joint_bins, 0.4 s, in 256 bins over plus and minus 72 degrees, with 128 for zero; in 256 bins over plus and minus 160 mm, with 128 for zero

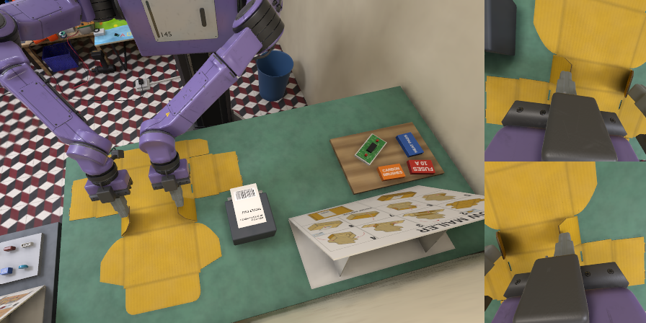R joints 112 35 51 90 -78 -54 64, 634 -188 69, 43 5 -90, 13 -99 0, 0. L joints 110 -4 51 70 -64 -65 98, 615 -35 70, 43 5 -90, 13 -99 1, 0. Torso joints 698. Camera 873 140 779, -46 1 -89, 6 100 -2

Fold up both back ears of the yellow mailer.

121 123 128 126 119 132 136 0 120 121 125 119 126 131 128 0 128
